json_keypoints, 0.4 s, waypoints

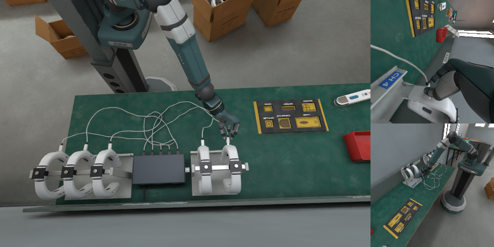R 599 -440 179, 10 -76 -65, 99 15 -2, 2, tips 16 34 124, 16 57 126, 6 45 62. Base. Camera 472 -680 989, -8 32 -94, 99 16 -3
{"arm": {"points": [586.7, -349.3, 256.5, 587.7, -441.7, 179.1, 609.5, -438.4, 178.6], "thumb": [16.1, 34.0, 123.7], "index": [15.8, 57.2, 125.8], "middle": [6.4, 45.1, 62.3]}, "base": [0.0, 0.0, 0.000]}

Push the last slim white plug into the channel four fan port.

{"arm": {"points": [587.1, -353.5, 256.3, 589.0, -445.7, 178.9, 608.8, -442.7, 178.4], "thumb": [16.0, 42.0, 121.7], "index": [17.1, 48.2, 123.0], "middle": [6.4, 45.2, 62.3]}}
